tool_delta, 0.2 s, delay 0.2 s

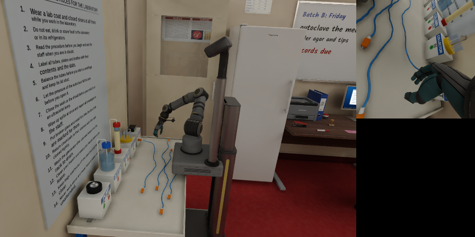R -118 728 1638, 1 96 28, -67 21 -71, 30, tips 12 18 105, 20 61 105, 6 60 105. Base. Camera 813, 2 34 94, 100 -5 0

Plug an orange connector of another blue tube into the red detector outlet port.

R526424539492506572500t500500500m500501500 B500500500
